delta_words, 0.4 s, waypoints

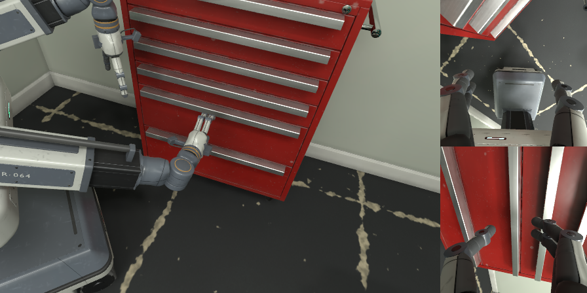R 14 629 680, 28 21 94, 3 -98 21, 60, tips 0 -39 146, 12 38 147, -12 38 147. L -259 499 734, 0 100 0, 46 0 -89, 126, tips 0 75 145, 12 -74 147, -12 -74 147. Camera 1032, 6 72 69, 100 -9 0

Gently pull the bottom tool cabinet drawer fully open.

R down 95 away 12 tipaway 5 cw 2 close 1t500500500i500500500m500500500 L down 95
